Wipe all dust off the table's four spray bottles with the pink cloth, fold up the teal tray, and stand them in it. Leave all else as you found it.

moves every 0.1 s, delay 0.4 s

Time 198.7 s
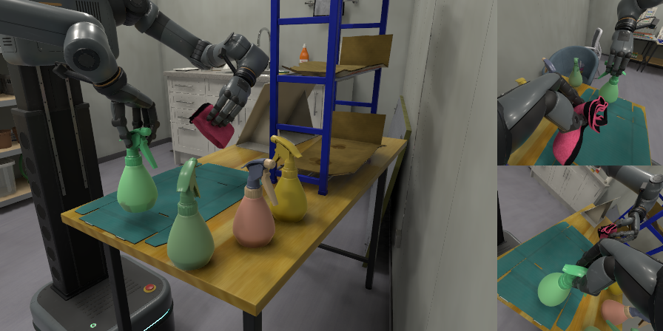C519 R433550439499600499553502585011t515530624i524557625m506558625r486558621e343474400 L472547480437577488482500598006t512473623i524452624m506450626r488454620e455511588

R499498501500508499500
R500499501
hold
hold
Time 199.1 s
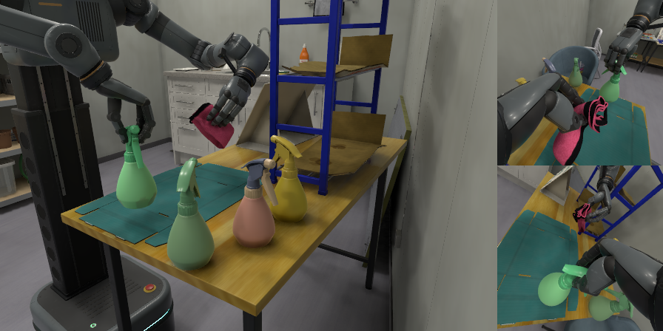C519 R433547439499600500586501551011t515530624i524557626m506558625r486558621e333470400 L473547480437577488482500598006t512473623i524452624m506450626r488454620e455511588

hold
hold
L499499501
hold
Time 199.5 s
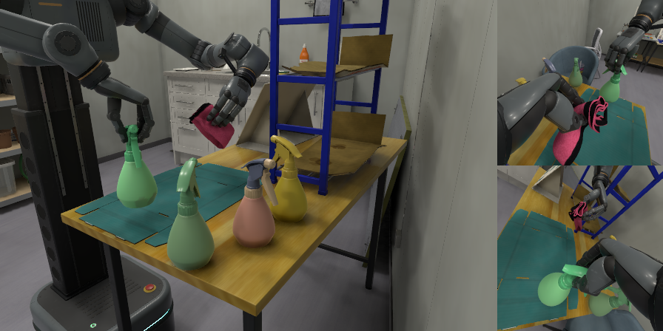C519 R433547439500600500588500548011t515530624i524557626m506558625r486558621e332470400 L473547480437577488482500598006t512473623i524452624m506450626r488454620e455511588

hold
R500498500 L499499501
R501491500 L496495503500498503500
R504486500500503499500 L493490506500495506500
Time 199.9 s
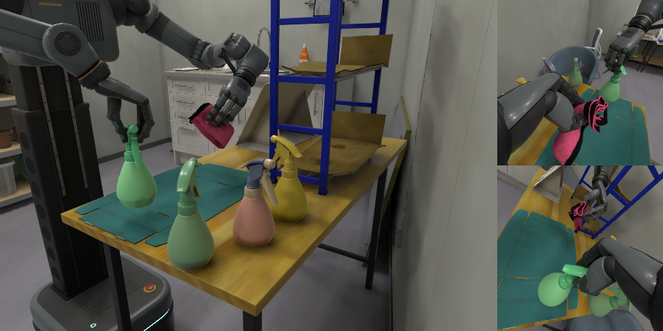C519 R433547439500600500588500548011t515530624i524557626m506558625r486558621e332470400 L472547480437577488482500598006t512473623i524452624m506450626r488454620e455511588

R519491499499514496500 L491488510499494508500
R536501498498525494500 L490486511499493508500
R547509498497531491500 L491485513499493509500
R550514498497533490500 L494485514499494508500
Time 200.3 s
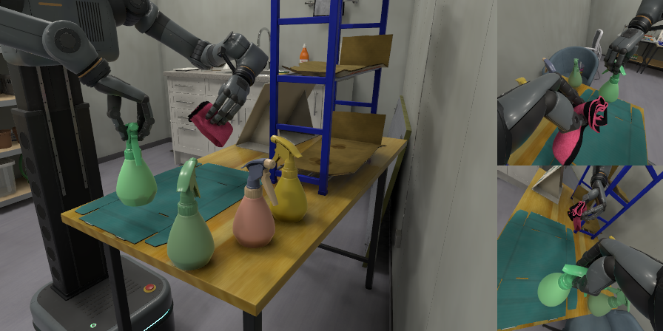C519 R434544439500600500589500546011t515530624i524557626m506558625r486558621e331469400 L471545481434574486478499598006t512473623i524452624m506450626r488454620e454511590

R551514499498534491500 L499489518500496505500
R552510501499533494500e548544522 L506493521500500501500
R553505504501532498500e558530527 L512497523500502498500
R555500506503531501500e563518532 L516500523500504497500
